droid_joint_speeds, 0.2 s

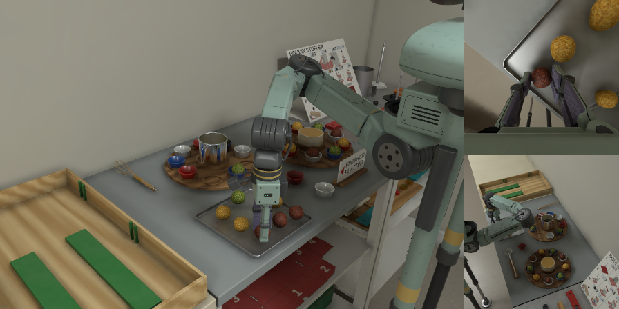R joints 13 105 -83 135 -75 84 75, 410 276 854, 0 0 -100, 73 -68 0, 37. Torso joints 613. Base. Camera -85 892 1445, 62 -64 -45, -71 -71 2

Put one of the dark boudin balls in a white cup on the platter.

[0.00, 0.00, 0.00, 0.00, 0.00, 0.00, 0.00, 0.72, 0.000, 0.000, 0.000, 0.00]
